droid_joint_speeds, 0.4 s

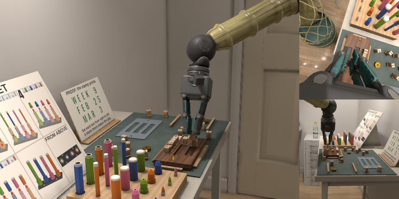R joints 110 24 64 111 -55 -53 -61, 579 107 871, -27 33 -91, 77 64 0, 14. Torso joints 559. Camera -220 688 1236, 84 -47 -27, -49 -87 -3

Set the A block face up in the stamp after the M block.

[-0.03, 0.00, 0.02, 0.00, -0.04, -0.01, 0.02, 0.90, -0.001]
